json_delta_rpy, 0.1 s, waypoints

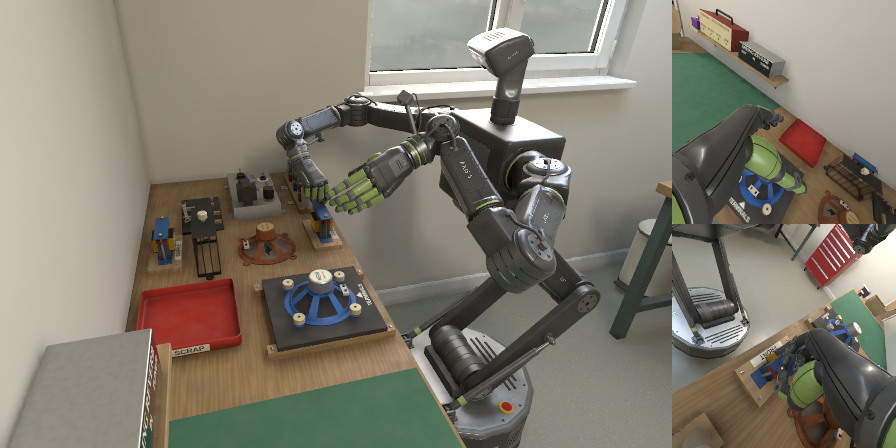R 463 -208 88, 0 0 -100, -43 90 0, 0, tips 18 36 105, 20 56 108, 7 44 69, -10 41 61, -21 40 56. L 499 173 322, 66 -51 -56, -61 -79 1, 96, tips 15 12 123, 21 -106 124, 4 -106 125, -13 -107 122, -28 -104 102. Base. Camera 751 971 698, -25 -84 -49, -96 28 2

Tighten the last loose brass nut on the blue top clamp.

{"right": {"position": {"x": -0.5, "y": -1.8, "z": -0.6}, "rotation": {"roll": 0.0, "pitch": 0.0, "yaw": -6.7}, "thumb": {"thumb_x": 0.3, "thumb_y": 8.1, "thumb_z": -3.9}, "index": {"index_x": 0.2, "index_y": -9.3, "index_z": -5.5}, "middle": {"middle_x": 0.0, "middle_y": 0.0, "middle_z": -0.1}, "ring": {"ring_x": 0.0, "ring_y": 0.0, "ring_z": -1.1}, "little": {"little_x": 0.5, "little_y": 0.0, "little_z": 0.4}}, "left": {"position": {"x": -0.4, "y": -0.1, "z": 0.0}, "rotation": {"roll": 0.0, "pitch": -0.1, "yaw": 0.0}}, "base": {"forward": 0.7, "left": 0.0, "turn_left": 0.0}}
